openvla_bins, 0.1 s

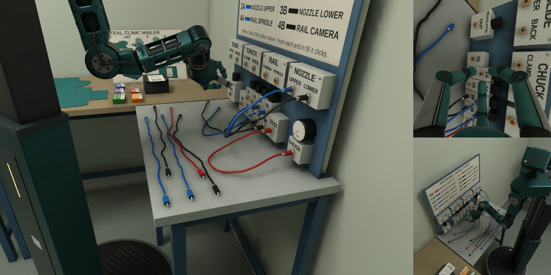R 60 -201 998, 60 18 78, 75 -48 -46, 27, tips 0 -22 152, 19 11 152, -19 11 153. Base. Camera 444, 2 -89 -46

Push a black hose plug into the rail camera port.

123 126 145 127 120 130 47 128 128 128 128 128 128 128 128 128 128 128 128
